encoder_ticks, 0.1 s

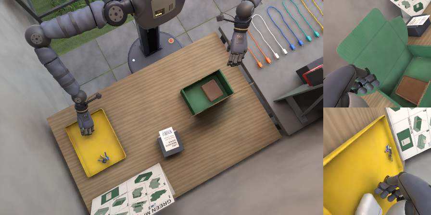R joints 40 100 -82 101 13 -24 58, 384 -653 23, 2 -50 -87, 100 1 2, 65, tips 15 7 124, 21 87 125, 4 87 125, -13 88 121, -27 89 109. L joints 86 72 -81 134 64 -56 40, 465 185 223, 16 -9 -98, -85 50 -18, 68, tips 15 -5 124, 21 -88 125, 4 -88 125, -12 -88 122, -28 -89 109. Torso joints 675. Base. Camera 658 -304 1174, -14 7 -99, 48 88 0
2500,3190,1113,3196,2196,1772,2705,65,15,7,124,21,87,125,4,87,125,-13,88,121,-27,89,109,3026,2863,1128,3574,2781,1414,2502,68,15,-5,124,21,-88,125,4,-88,125,-12,-88,122,-28,-89,109,675,0,0,2048

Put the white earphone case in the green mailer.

2500,3191,1114,3197,2197,1772,2704,55,15,12,124,21,82,125,4,82,125,-13,83,121,-27,83,109,3026,2863,1128,3574,2781,1414,2502,67,15,-5,124,21,-88,125,4,-89,125,-12,-88,122,-27,-90,109,674,0,0,2048
